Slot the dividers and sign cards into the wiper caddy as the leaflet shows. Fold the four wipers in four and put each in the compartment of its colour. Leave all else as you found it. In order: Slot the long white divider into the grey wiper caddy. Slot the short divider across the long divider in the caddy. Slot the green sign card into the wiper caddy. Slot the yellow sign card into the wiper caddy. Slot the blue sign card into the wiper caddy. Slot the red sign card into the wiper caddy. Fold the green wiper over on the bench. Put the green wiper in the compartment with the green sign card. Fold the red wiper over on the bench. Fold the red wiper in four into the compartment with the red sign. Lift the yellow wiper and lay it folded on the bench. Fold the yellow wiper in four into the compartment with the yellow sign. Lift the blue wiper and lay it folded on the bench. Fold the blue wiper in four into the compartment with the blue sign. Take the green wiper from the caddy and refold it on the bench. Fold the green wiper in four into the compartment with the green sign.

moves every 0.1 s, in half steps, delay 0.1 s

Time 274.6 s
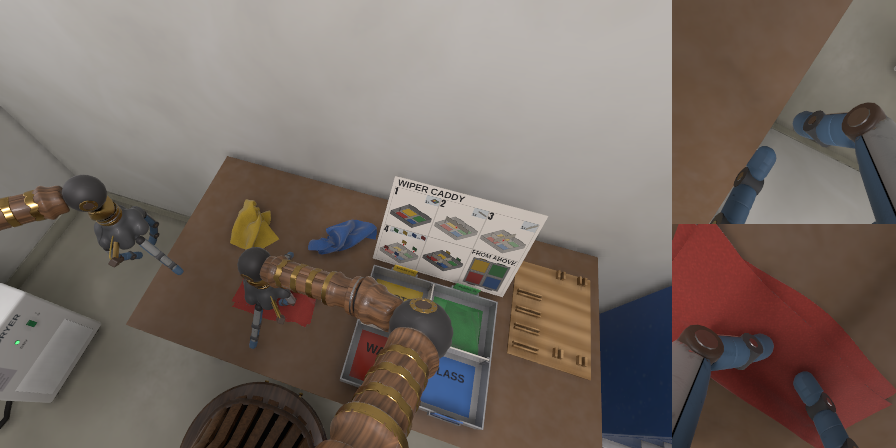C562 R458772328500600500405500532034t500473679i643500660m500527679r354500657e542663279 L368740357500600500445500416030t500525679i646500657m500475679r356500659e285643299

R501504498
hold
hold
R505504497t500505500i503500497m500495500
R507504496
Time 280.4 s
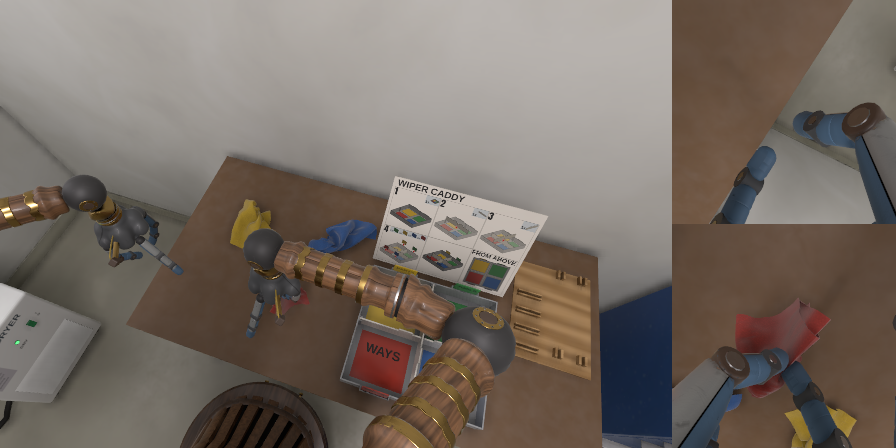C562 R471735321500600501420499560000t500492678i629500671m501510678r384500677e563650271 L368740357500600500445500416030t500525679i646500657m500475679r356500659e285643299

R523476482498522500500
R523478484500522498500
R525478484500522498500
R525478482500522500500
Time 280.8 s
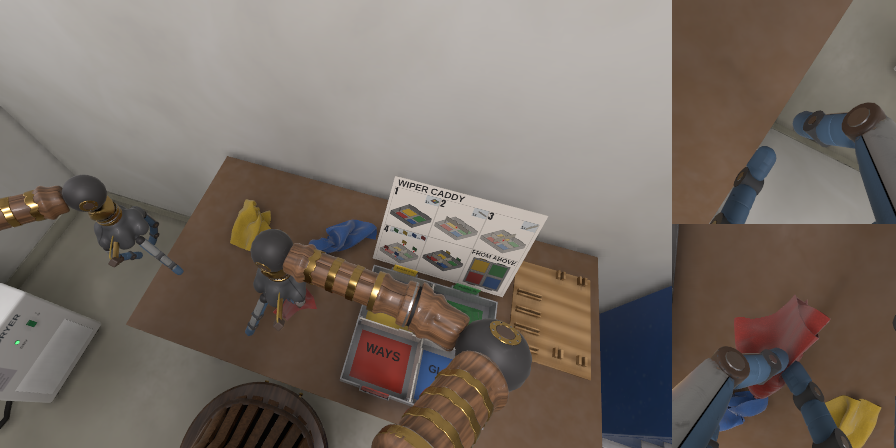C562 R476730317500600500431500573000t500492678i629500671m501510678r384500677e567650265 L368740357500600500445500416030t500525679i646500657m500475679r356500659e285643299

R526480480500522500500
R528482479500522500500
R528482479500522500500
R528484479498522500500
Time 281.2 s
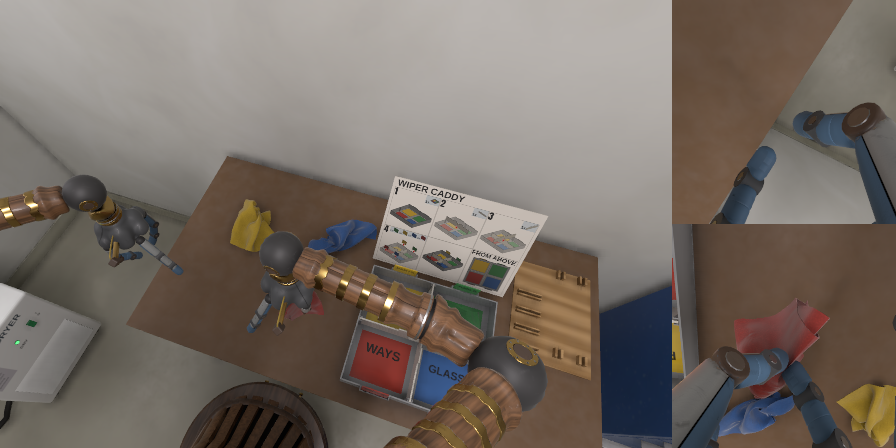C562 R482725314500600501445499584000t500493678i629500671m501510678r384500677e571651258 L368740357500600500445500416030t500525679i646500657m500475679r356500659e285643299

R529486477498522500500
R531486474500522500500
R533488474500520500500e520494464
R536490471500522498500
